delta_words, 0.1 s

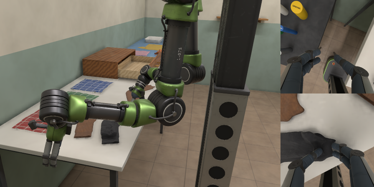R -3 623 1292, -5 100 -5, 72 7 69, 24, tips 0 -21 145, 12 20 147, -12 20 147. L -271 492 645, -21 98 -1, -3 0 100, 34, tips 0 26 145, 12 -25 147, -12 -25 147. Base. Camera 642, 1 37 93, 100 -3 0

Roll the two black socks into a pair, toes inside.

R down 1 close 9t500505500i500494500m500494500 L right 0 open 1t500500500i500500500m500500500 B500500500
